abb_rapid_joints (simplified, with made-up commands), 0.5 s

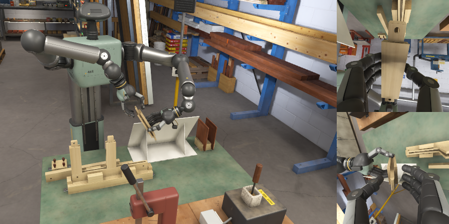R joints 123 29 -114 113 -43 12 -67, 530 18 418, 21 46 -86, -32 -80 -50, 42, tips 0 -31 144, 23 29 146, 0 29 146, -23 29 147. L joints 90 36 -107 73 -49 62 -61, 557 81 317, -36 -79 -50, 91 -41 0, 43, tips 0 31 144, 23 -30 147, 0 -30 147, -23 -30 147. Torso joints 932. Base. Camera 1597 -648 1033, -70 57 -44, 60 79 7
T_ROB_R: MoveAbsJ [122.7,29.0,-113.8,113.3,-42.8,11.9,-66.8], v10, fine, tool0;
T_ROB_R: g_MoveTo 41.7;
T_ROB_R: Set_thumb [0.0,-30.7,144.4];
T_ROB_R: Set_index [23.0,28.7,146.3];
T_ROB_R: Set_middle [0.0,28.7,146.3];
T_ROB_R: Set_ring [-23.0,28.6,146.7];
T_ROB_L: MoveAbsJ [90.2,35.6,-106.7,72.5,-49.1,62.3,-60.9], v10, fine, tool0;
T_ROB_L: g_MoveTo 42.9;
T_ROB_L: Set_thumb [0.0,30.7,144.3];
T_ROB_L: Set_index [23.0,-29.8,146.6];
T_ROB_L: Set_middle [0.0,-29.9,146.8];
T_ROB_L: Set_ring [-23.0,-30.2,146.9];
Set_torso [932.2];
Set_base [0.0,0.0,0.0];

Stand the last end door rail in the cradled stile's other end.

T_ROB_R: MoveAbsJ [119.0,26.2,-114.6,111.2,-41.2,8.6,-67.7], v80, fine, tool0;
T_ROB_R: g_MoveTo 5.8;
T_ROB_R: Set_thumb [0.0,-14.6,145.4];
T_ROB_R: Set_index [23.0,16.8,146.4];
T_ROB_R: Set_middle [0.0,16.9,146.4];
T_ROB_R: Set_ring [-23.0,16.0,146.8];
T_ROB_L: MoveAbsJ [90.2,35.7,-106.7,72.7,-49.1,62.3,-60.8], v10, fine, tool0;
T_ROB_L: g_MoveTo 28.1;
T_ROB_L: Set_thumb [0.0,7.2,136.6];
T_ROB_L: Set_index [23.0,-15.2,143.4];
T_ROB_L: Set_middle [0.0,-14.9,143.4];
T_ROB_L: Set_ring [-23.0,-15.6,143.6];
Set_base [-0.2,0.0,0.0];
